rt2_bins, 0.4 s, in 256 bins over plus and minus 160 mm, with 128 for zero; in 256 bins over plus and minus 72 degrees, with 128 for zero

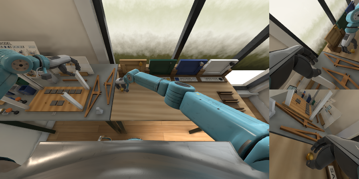R 525 105 34, 0 1 -100, 50 87 0, 37, tips 15 21 124, 24 73 126, 6 73 125. L 489 340 263, 19 -7 -98, -91 37 -21, 25, tips 15 -27 125, 24 -66 126, 6 -66 125. Base. Head 0 56. Camera 114 0 631, 56 0 -83, 0 -100 0

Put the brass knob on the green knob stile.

0 128 128 123 128 128 128 201 128 132 128 128 122 128 128 123 128 128 128 128 128 128 128 188 128 128 128 128 128 128 128 128 128 128 128 128 128 128
